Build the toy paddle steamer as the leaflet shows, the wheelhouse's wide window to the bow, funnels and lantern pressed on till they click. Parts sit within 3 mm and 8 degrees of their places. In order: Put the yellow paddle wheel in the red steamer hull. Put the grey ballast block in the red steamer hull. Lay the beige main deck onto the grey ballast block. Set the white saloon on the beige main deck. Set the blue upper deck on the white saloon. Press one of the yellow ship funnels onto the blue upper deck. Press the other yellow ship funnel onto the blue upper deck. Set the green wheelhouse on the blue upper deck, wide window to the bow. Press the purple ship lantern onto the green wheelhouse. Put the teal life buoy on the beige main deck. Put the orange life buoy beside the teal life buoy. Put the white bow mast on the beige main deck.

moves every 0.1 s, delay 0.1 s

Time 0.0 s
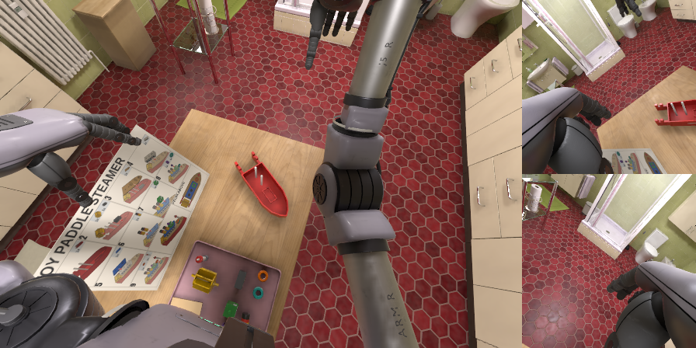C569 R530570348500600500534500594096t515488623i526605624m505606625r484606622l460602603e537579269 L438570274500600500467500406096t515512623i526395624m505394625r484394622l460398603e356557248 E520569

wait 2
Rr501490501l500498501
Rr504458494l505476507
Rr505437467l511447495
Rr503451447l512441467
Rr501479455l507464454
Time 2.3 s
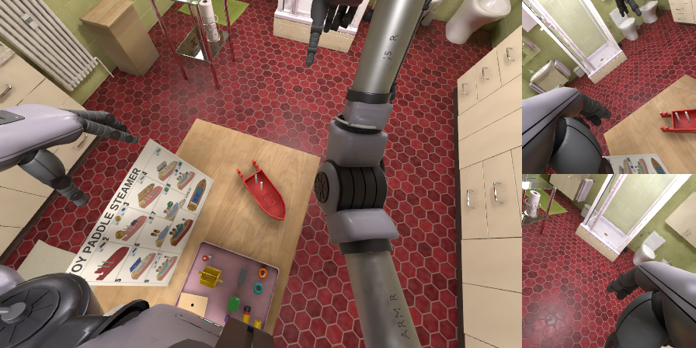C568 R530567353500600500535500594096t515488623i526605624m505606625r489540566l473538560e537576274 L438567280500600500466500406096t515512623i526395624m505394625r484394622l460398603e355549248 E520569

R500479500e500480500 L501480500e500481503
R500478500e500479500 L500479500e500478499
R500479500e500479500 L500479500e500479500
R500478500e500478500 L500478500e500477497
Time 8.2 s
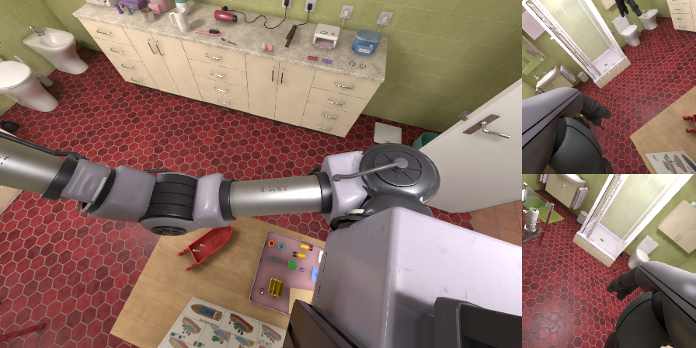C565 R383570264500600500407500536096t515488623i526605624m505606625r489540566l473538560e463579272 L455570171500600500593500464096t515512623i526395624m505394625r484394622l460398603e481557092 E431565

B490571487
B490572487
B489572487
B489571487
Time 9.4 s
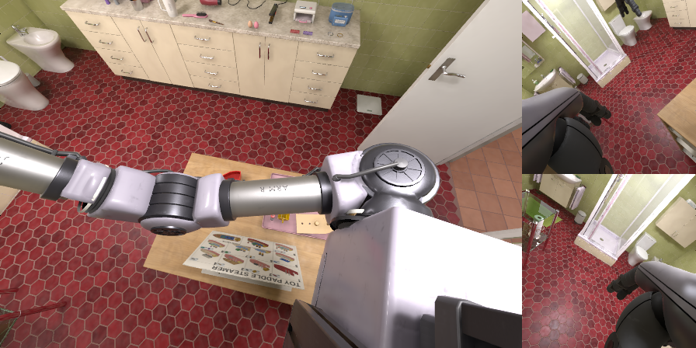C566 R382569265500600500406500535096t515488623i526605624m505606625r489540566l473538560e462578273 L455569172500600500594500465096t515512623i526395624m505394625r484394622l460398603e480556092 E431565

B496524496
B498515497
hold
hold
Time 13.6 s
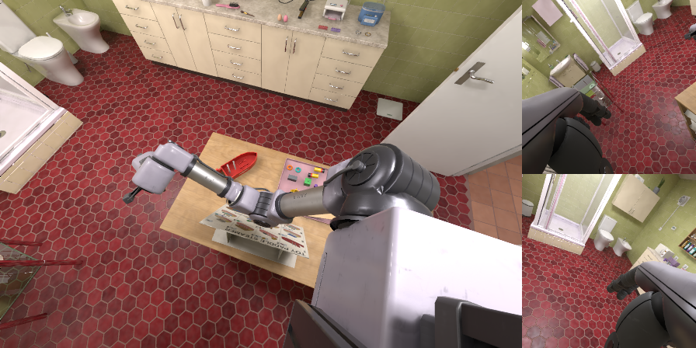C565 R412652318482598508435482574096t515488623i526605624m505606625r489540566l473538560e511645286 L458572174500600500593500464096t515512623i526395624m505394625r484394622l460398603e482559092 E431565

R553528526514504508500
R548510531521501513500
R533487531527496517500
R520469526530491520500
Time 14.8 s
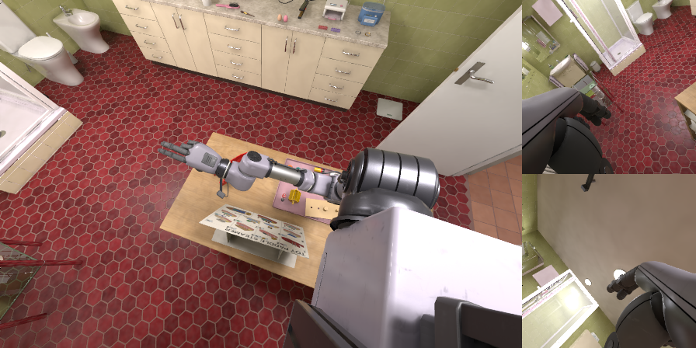C565 R437632325413528541463408485096t515488623i526605624m505606625r489540566l473538560e569649304 L458572174500600500593500465096t515512623i526395624m505394625r484394622l460398603e482559092 E431565

R512512456518468497500
R516524459516469492500
R520533464515471487500
R525541470514473483500
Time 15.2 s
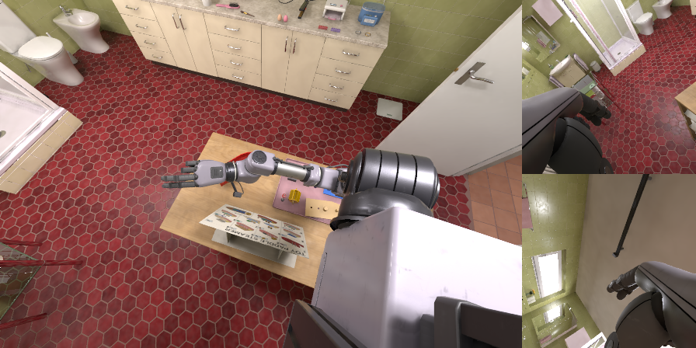C565 R442636305403525505476418447096t515488623i526605624m505606625r489540566l473538560e575646309 L458572174500600500593500465096t515512623i526395624m505394625r484394622l460398603e482559092 E431565

R527545479513476480500
R531548486513478477500
R533548494512481475500
R536547500512484473500
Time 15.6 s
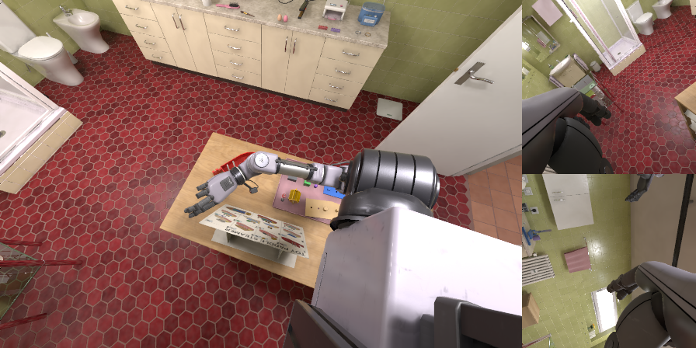C565 R454655294416551480479437425096t515488623i526605624m505606625r489540566l473538560e577644310 L458572174500600500593500465096t515512623i526395624m505394625r484394622l460398603e482559092 E431565

R537544506512488473500
R537538510512491474500
R537534514511493475500
R534529516510494476500
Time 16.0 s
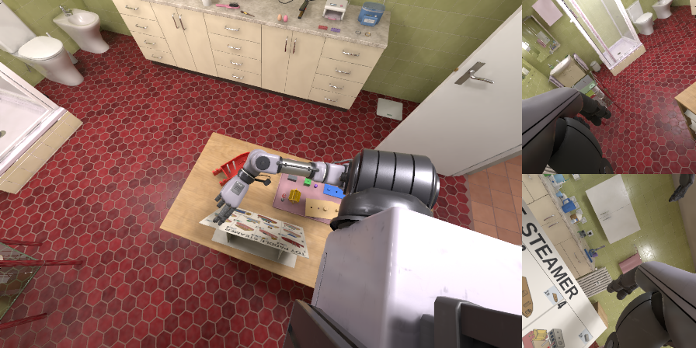C565 R471675295446581478475460412096t515488623i526605624m505606625r489540566l473538560e580643312 L458572174500600500593500465096t515512623i526395624m505394625r484394622l460398603e482559092 E431565

R533525517510496477500
R530519517510498480500
R528515516509499482500
R524511515507499485500
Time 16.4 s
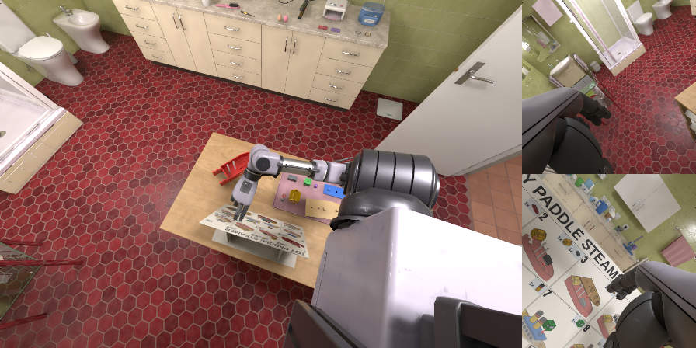C565 R487686302476596488471482406096t515488623i526605624m505606625r489540566l473538560e581642313 L458572174500600500593500465096t515512623i526395624m505394625r484394622l460398603e482559092 E431565

R520509513506500487500
R516507511506500489500
R512505507504500492500
R508502505503500495500
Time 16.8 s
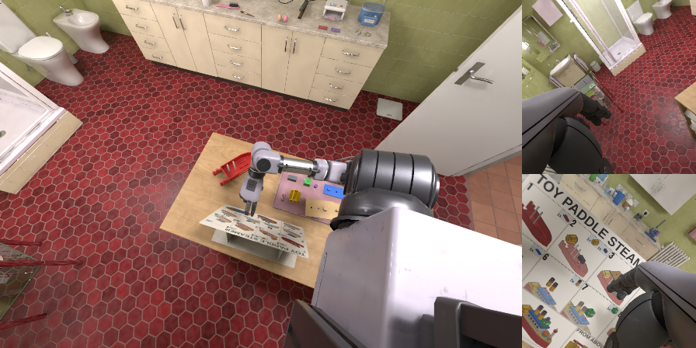C565 R497690308495600497470496405096t515488623i526605624m505606625r489540566l473538560e581642313 L458572174500600500593500465096t515512623i526395624m505394625r484394622l460398603e482559092 E431565

R505501503
hold
hold
hold
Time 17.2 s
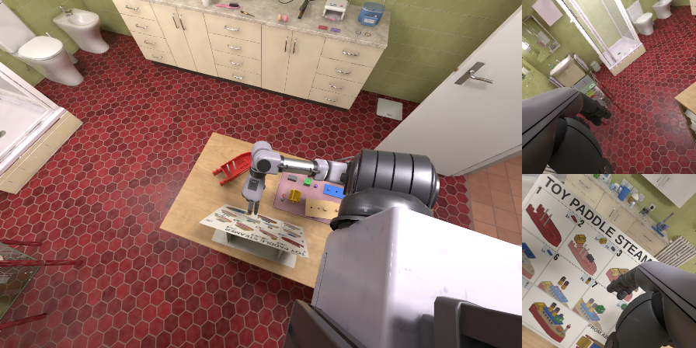C565 R499691309500600500470500405096t515488623i526605624m505606625r489540566l473538560e581641313 L458572174500600500593500465096t515512623i526395624m505394625r484394622l460398603e482559092 E431565

R504501502t500503501i500497501m500497500
R511504504t500506501i499494501m500493500
R522509508t500509501i499491501m500491500
R531514511t500510500i499490500m500490500
R541521516t500510500i499490500m500490500
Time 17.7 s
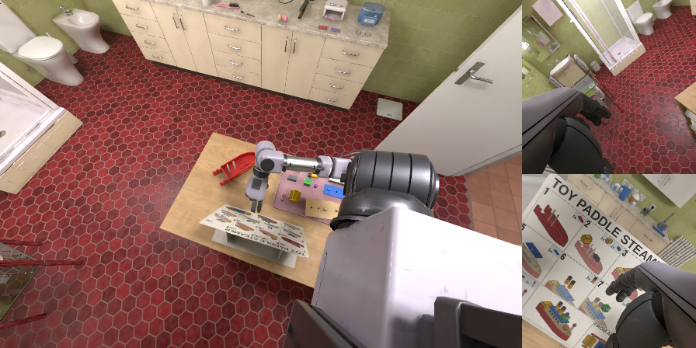C565 R504693311500600500470500405090t515494624i525598626m505600625r489540566l473538560e586637317 L457572174500600500593500465096t515512623i526395624m505394625r484394622l460398603e482559092 E431565

R548528518t500506501i500499500m500497500l500500499
R551534519t500519500i499492500m500490499r500501498l500500498
R550537518t500502500i500498500m500498500r500501500l500499500
R548539518500500499500t500506500i500497500m500496500r500500499
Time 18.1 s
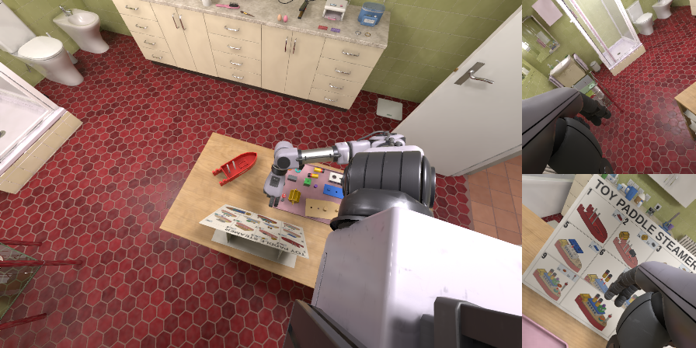C565 R517700315500600500470500405068t515507625i524590626m505590625r489540566l473538559e592618324 L452569172500600500594500465096t515512623i526395624m505394625r484394622l460398603e476556090 E431565

R546540517500500499500t500493500i500502500m500502501r500500501l500500501
R537536513m500501500
R529530510r500500501
R520522507
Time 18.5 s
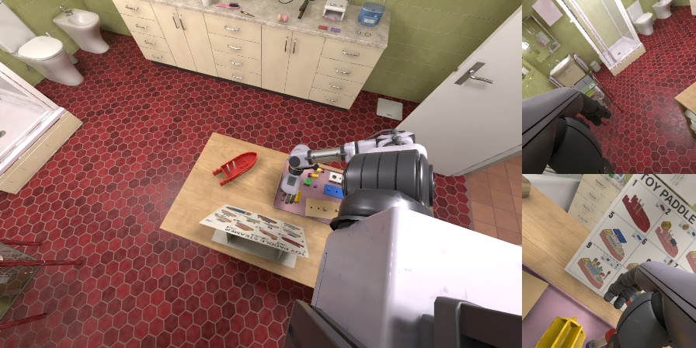C565 R541720325500600500469500405067t515507625i524589626m505588625r489540566l473537560e602620325 L458572174500600500593500465096t515512623i526395624m505394625r484394622l460398603e482559092 E431565

R512514505
R506507502
hold
hold
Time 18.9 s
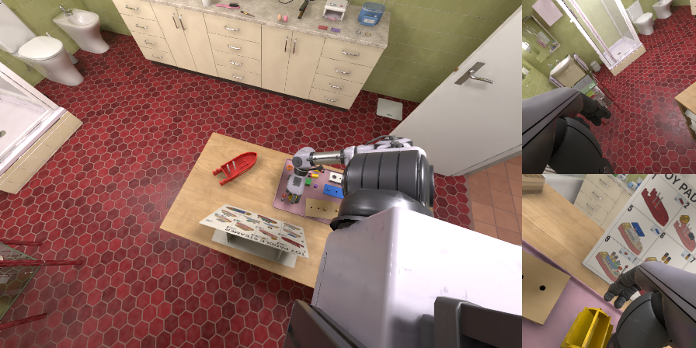C565 R547727327500600500469500405068t515505625i524589626m505589625r489540566l473538560e601623322 L458572174500600500593500465096t515512623i526395624m505394625r484394622l460398603e482559092 E431565

hold
R500502501
R500504501
R500509501
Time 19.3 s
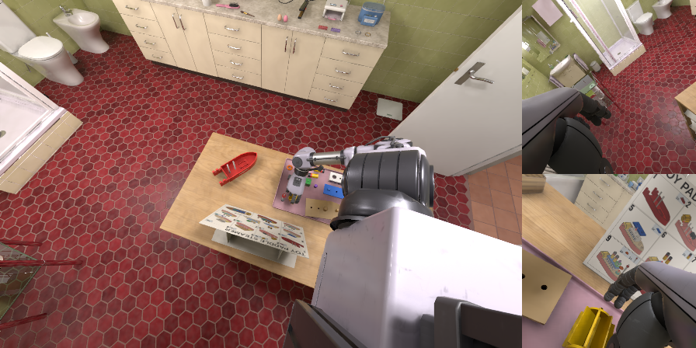C565 R548728327500600500470500405068t515505625i524589626m505589625r489540566l473538560e601623322 L458572174500600500593500465096t515512623i526395624m505394625r484394622l460398603e482559092 E431565

R500512500
R499511499
R499508500
R500505500
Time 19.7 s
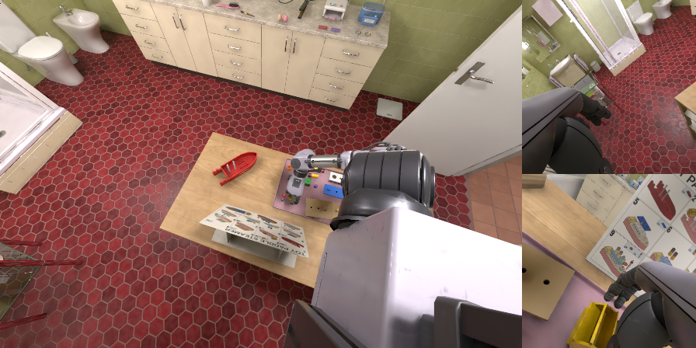C565 R547732327500600500469500405068t515505625i524589626m505589625r489540566l473538560e599627319 L458572174500600500593500465096t515512623i526395624m505394625r484394622l460398603e482559092 E431565

R501502500
hold
hold
Rt500501499i500498499m500496500
Rt500502499i500497499m500495500
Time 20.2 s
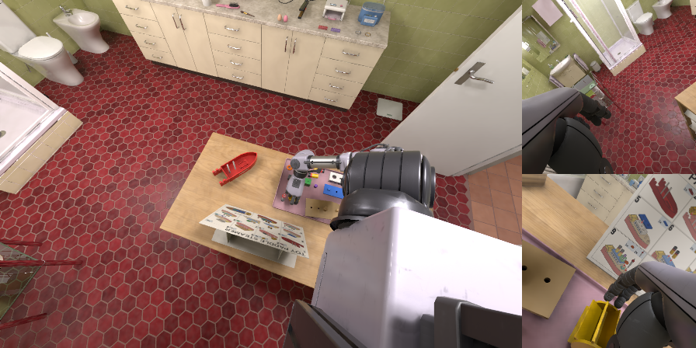C565 R548733327500600500469500405068t515505625i524589626m505589625r489540566l473538560e598628318 L458572174500600500593500465096t515512623i526395624m505394625r484394622l460398603e482559092 E431565

Rt500504500i500496500m500495500
Rt500506500i499494500m500495500
Ri499494500m500495500
Rt500504500i500495500m500495500
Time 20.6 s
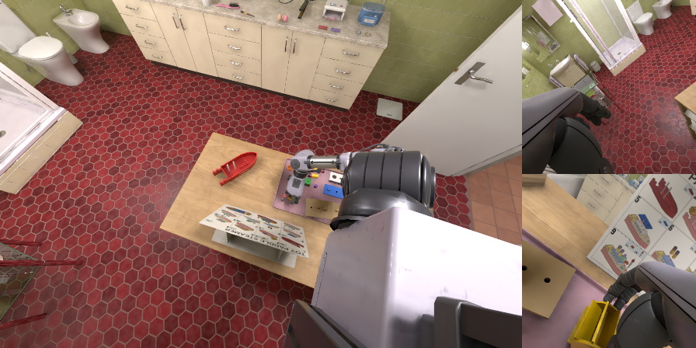C565 R548733327500600500470500405057t515510624i524583625m505582625r489540566l473538560e598628318 L458572174500600500593500465096t515512623i526395624m505394625r484394622l460398603e482559092 E431565

Rt500501500i500499500m500499500
Rt501516499i500494500m500494499r500500498l500500499
Rt502531494i499486498m500487496r500500497l500500497
Rt503541489i498480497m500481495r500500497
R500498500t503539489r500500497l500500497
